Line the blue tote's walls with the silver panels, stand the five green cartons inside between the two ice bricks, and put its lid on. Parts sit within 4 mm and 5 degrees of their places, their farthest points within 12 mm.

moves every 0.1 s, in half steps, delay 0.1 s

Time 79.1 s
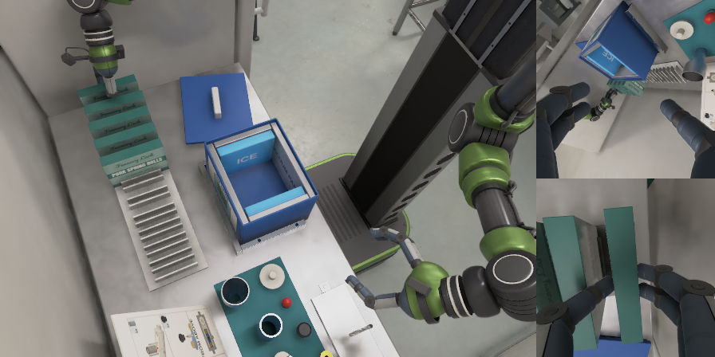C563 R417717416484599502457491590020t500482645i512518646m488518646e501636445 L558679300442556559453536419075t500546646i512455647m488455647e619666362

R504404499
R504380499
R504368499
R508364497
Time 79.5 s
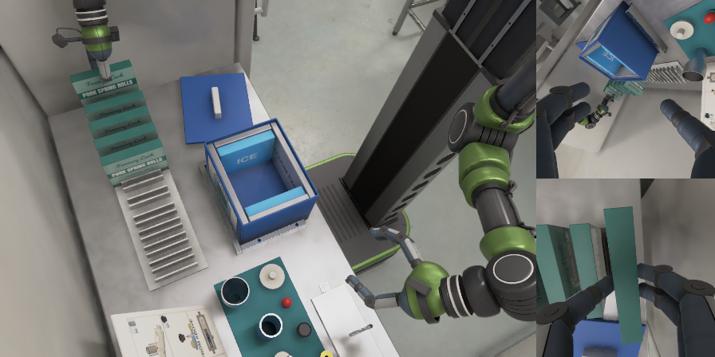C563 R418701416483599502457491590019t500482645i512518646m488518646e505639445 L559679301442556559453536419075t500546646i512455647m488455647e619666362

R517372492
R541398476500500498500
R567430461
R593464443498500498500
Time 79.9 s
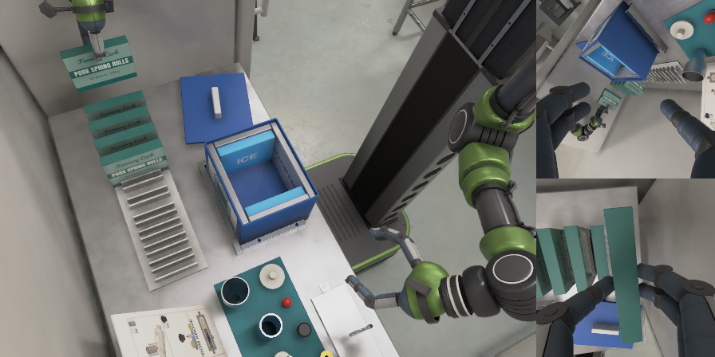C563 R421681414483599502457491590019t500482645i512518646m488518646e506640445 L558679301442556559453536419075t500546646i512455647m488455647e619666362

R608484433
R615496428
R619500427498500498500
R619502427
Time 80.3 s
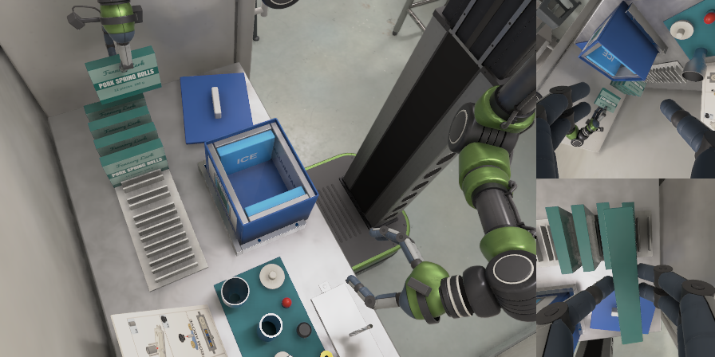C563 R439678402483599501457492590019t500482645i512518646m488518646e517649442 L559679300442556559453536419075t500546646i512455647m488455647e619666362

R617502427
R617502427498500498500
R617502427
R617502427498500498500
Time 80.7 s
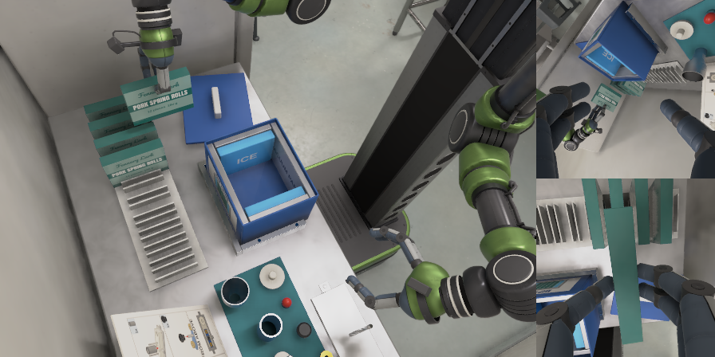C563 R458679390484599500457493590019t500482644i512518646m488518646e530656439 L559679300442556559453536419075t500546646i512455647m488455647e619666362

R619502427498500498500
R619502427
R617502427496500499500
R617502427
